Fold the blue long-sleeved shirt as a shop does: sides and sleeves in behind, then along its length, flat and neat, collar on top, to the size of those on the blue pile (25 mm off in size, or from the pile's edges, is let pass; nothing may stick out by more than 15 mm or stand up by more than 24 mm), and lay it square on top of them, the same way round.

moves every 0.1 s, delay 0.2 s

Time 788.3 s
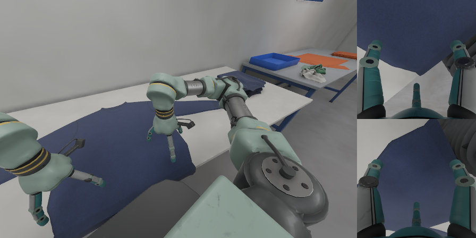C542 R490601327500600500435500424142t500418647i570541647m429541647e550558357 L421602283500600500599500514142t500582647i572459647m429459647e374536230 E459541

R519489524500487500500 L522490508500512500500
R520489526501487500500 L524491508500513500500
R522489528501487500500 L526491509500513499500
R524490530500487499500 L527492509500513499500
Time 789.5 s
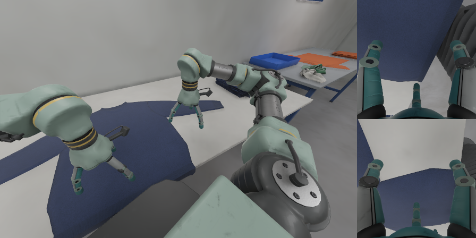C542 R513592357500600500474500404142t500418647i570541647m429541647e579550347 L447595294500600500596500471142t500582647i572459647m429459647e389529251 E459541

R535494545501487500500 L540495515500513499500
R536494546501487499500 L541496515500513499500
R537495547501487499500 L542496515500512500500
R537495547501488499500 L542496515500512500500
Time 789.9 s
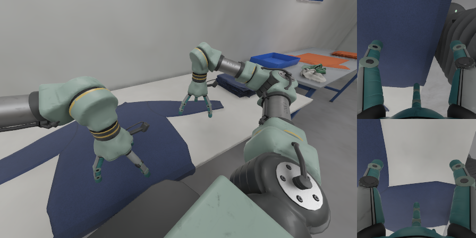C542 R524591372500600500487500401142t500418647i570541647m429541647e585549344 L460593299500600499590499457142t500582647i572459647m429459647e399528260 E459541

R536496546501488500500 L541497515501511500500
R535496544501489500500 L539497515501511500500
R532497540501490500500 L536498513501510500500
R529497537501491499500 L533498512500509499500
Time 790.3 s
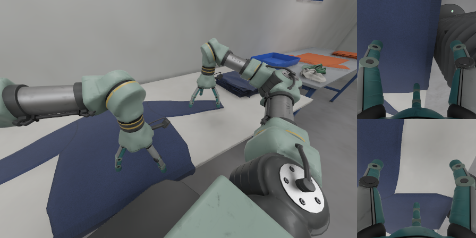C542 R536590388500600500501500400142t500418647i570541647m429541647e587548343 L473592304500600499584500446142t500582647i572459647m429459647e411526269 E459541

R524497531501492499500 L528498510500508499500
R520497526501493499500 L523498508500506499500
R515497518 L517498505501504500500
R510497512501497500500 L512499503501503500500
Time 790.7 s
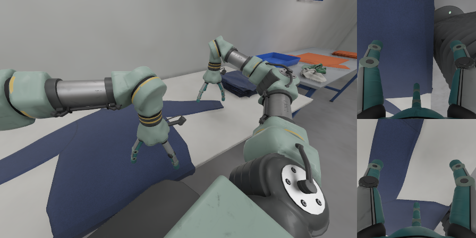C542 R545590400500600500511500401142t500418647i570541647m429541647e585547344 L484592309500600499578499437142t500582647i572459647m429459647e421526274 E459541

hold
R502498502
hold
hold
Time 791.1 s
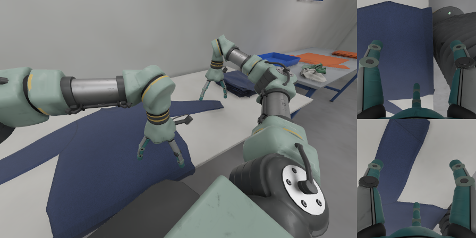C542 R548589405500600500515500401142t500418647i570541647m429541647e583546345 L487592310500600500576500435142t500582647i572459647m429459647e426526276 E459541

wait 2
B498496505
B494490515
B490482527
B486474537
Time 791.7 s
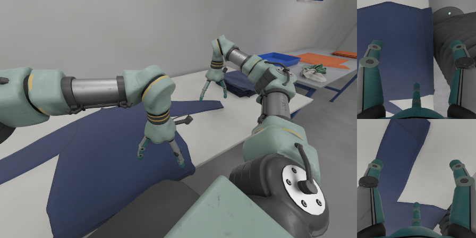C542 R548589405500600501515500401142t500418647i570541647m429541647e583546345 L487592310501600500576499435142t500582647i572459647m429459647e426526276 E459541

B482466547
B479460556
B476455564
B474450570
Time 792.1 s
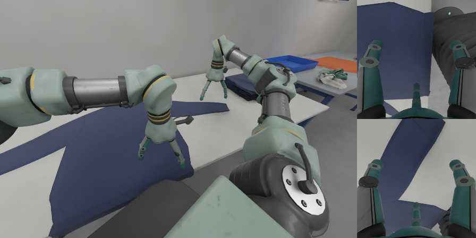C541 R549586405500600501517501401142t500418647i570541647m429541647e585543345 L490589309501600500577499436142t500582647i572459647m429459647e430523274 E459541

R499498498 B473446576
B472443580
B471441582
B470440583
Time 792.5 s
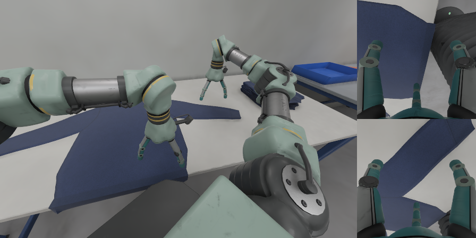C541 R548589409500600501517501402142t500418647i570541647m429541647e584546350 L490592313500600500577500437142t500582647i572459647m429459647e429526277 E459541

B471441582
B472443580
B473446576
B474449571
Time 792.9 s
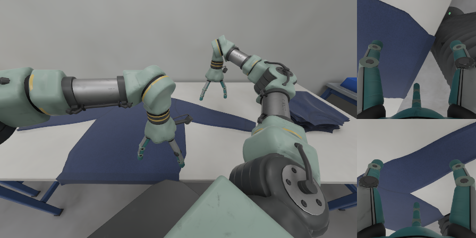C541 R545587407500600500517500402142t500418647i570541647m429541647e580544348 L486590311500600500577500437142t500582647i572459647m429459647e425524275 E459541

B477454564
B479460556
B482467547
B486474537
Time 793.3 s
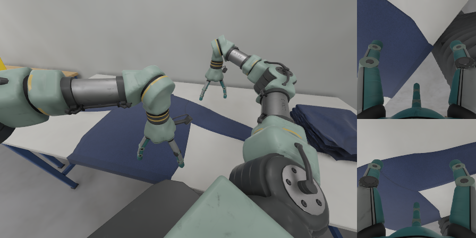C542 R544587407500600500518500402142t500418647i570541647m429541647e580544348 L486590311500600500577500437142t500582647i572459647m429459647e425524276 E459541

B490482527
B494489516
hold
hold
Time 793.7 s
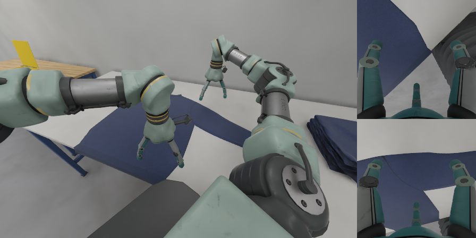C541 R545587407500600500516500401142t500418647i570541647m429541647e580544347 L485590312500600500576500436142t500582647i572459647m429459647e423523277 E459541

hold
hold
hold
hold
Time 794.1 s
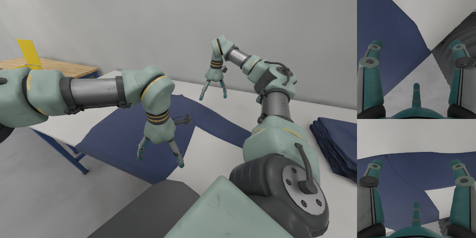C541 R545586407500600501515500401142t500418647i570541647m429541647e580543347 L484589313501600500576499435142t500582647i572459647m429459647e423522278 E459541

hold
hold
R499499498t500502500i498499500m502499500 L500500498t500497500i497501500m502501500
R500501499t500511500i491495500m509494500 L501502497t500489500i490505500m509505500
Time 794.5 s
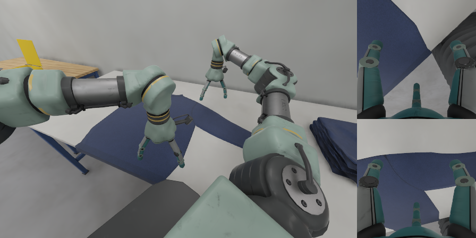C541 R546586407500600500515500401142t500418647i570541647m429541647e580543347 L485589313500600500576500435142t500582647i572459647m429459647e423522279 E459541

R500504500t500511500i490494500m510494500 L502504497t500488500i490505500m510505500
R499508501t500510499i491495499m509495499 L502507496t500490499i492505499m509505499
R498511501t500507499i492495499m509495499 L502510496t500493499i492505499m509505499
R498513501t500506500i491495500m510495500 L503512495t500494500i491505500m509505500
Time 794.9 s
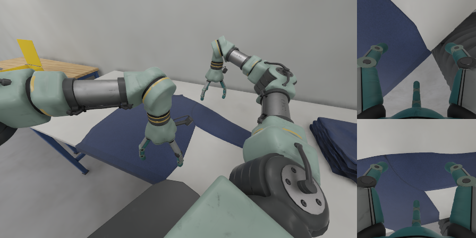C541 R547588407500600501515500401126t500429647i561536647m438535647e581544347 L486591312500600500576500435127t500571647i562464647m438464647e425524278 E459541

R498513502t500505500i490494500m510494500 L503513495t500494500i490505500m510506500
R498514502t500506500i490494500m511494500 L503513495t500494500i490506500m510506500
R498514502t500507500i490494500m510494500 L503513495t500493500i491506500m510506500
R498515502t500508500i490494500m510494500 L503513495t500492500i490506500m510506500
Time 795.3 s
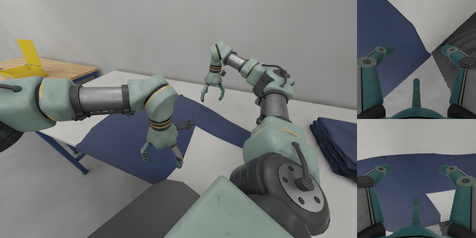C541 R545592408500600500515500401104t500436647i551529647m450529647e580545348 L486594311500600500576500435105t500563646i551470647m449471647e424525280 E459541

R498514502t500508500i490494500m510494500 L504513495t500492500i490506500m510506500
R498515502500501500500t500509500i490494500m510494500 L503513495t500492500i490506500m510506500
R498514502t500509500i490494500m509495500 L503514494t500492500i489506500m510506500
R498515502t500509500i496497500m504497500 L503514494t500492500i495502500m505502500
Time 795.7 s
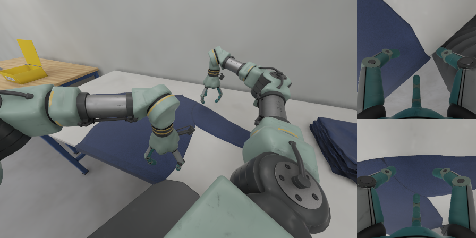C541 R545597410500600500515500401080t500446647i539523647m462522647e579547348 L487599310500600500576500435081t500554646i540477647m461477647e424528281 E459541

R498514502t500511500i496498500m504498500 L504514494t500488500i495503500m504502500
R498515502t500512500m502499500 L504513495t500488500
R498514502t500505499i490495498m509495498 L504513495t500498500i494503499m505503499
R498515502t500503500i499499500m501499500 L503514495t500492498i485508495m515509495
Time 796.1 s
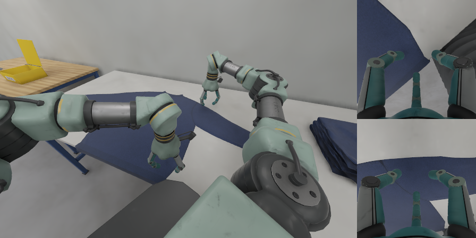C541 R544602411500600500514500401061t500458647i532518647m468518647e578549349 L488604309500600500576500435062t500542647i532481647m468481647e424531282 E459541

R498514502t500502500 L503514495t500497500i497502499m503502499
R498514502m497502501 L503513495t500489498i492505497m508505497
R498512502i502501500 L503511495t500500501i508496502m492495502
R499511501 L503510495t500502501i507496502m493496502
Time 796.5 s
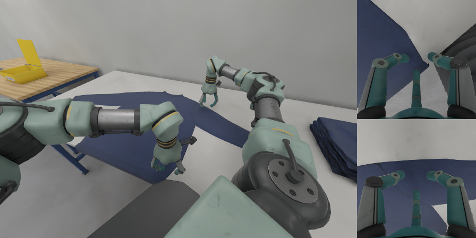C541 R543608412500600500514500401053t500464647i529517647m471517646e577551349 L490608308500600500576499435043t500535646i523486645m476486644e425534283 E459541

R499508500 L502507496
R499505500 L501505497
hold
hold
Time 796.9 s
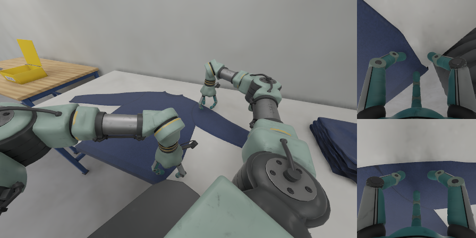C541 R543612413500600500514500401054t500464647i531517647m470518647e576552350 L490612307500600500576500435053t500535647i530483646m470483646e426537283 E459541

R500499498
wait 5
R500498498
hold
hold
R500499498 L500501498
R500503498 L500504498
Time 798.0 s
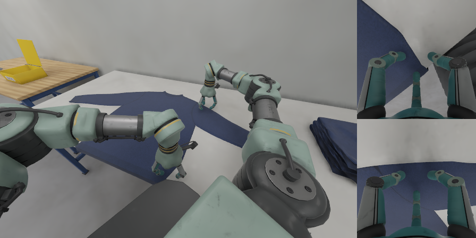C541 R543613413500600500514500401054t500464647i531517646m470518647e576553350 L490613307500600500576499435054t500535647i530483647m470482646e426537284 E459541

R500506498 L500508498
R500508498 L500510499
R500509498 L500511499
R500509498 L500511499
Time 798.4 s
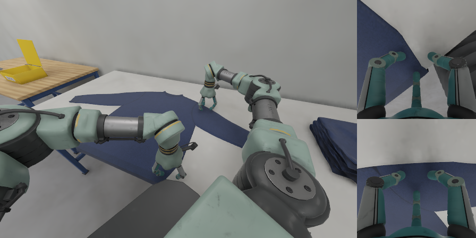C541 R543614413500600500514500401054t500464647i531517646m470518647e576553350 L491614307500600500576499435054t500535647i530483647m470482646e426538284 E459541

R500506498 L500509499
L500506499
R500500499 L500505498
Rm499501500 L500503498i501499501
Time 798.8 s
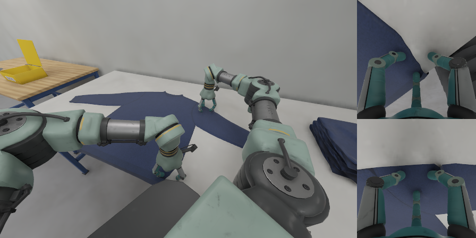C541 R544618412500600500514500401054t500464647i531517646m470517646e577555350 L492618306500600500576500435054t500535647i530483646m469482646e427541283 E459541

R500501499 L500502498
Lm500501501
Ri500501501m498501501 Li502499501m499501502
R500501499
hold
L500502499i502499501
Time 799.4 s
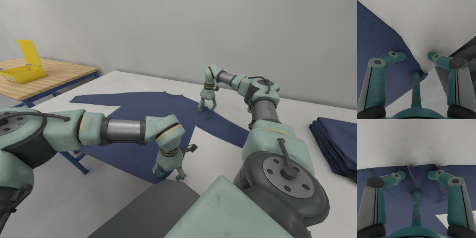C541 R544618413500600500514500401054t500465647i530517646m470517646e577556350 L492618306500600500576500435054t500535647i530482646m470482646e428541284 E459541

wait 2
Rm498502501
Rt500505500i496498500m503498501 Lt500495500i496502500m504503500
R499501498 L500502499
Rt500505500i496497500m504498500 L500501499t500495500i496502500m504503500
R500501498t500505500i496498500m504497500 L501501500t500495500i496502500m504503500
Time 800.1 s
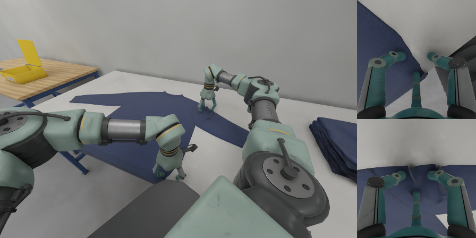C541 R544618413500600500514500401051t500467647i529517647m470517647e576556350 L492618307500600500576500435051t500533647i529483646m471483647e428541284 E459541

R500500498t500505500i496498500m504497500 Lt500495500i496502500m504503500
R500500497t500505500i496498500m504498500 L501501500t500495500i496502500m504502500
R500501497t500505500i496498500m504498500 Lt500495500i496503500m504502500
R500501497t500505500i496498500m504498500 L501501499t500495500i496503500m504502500
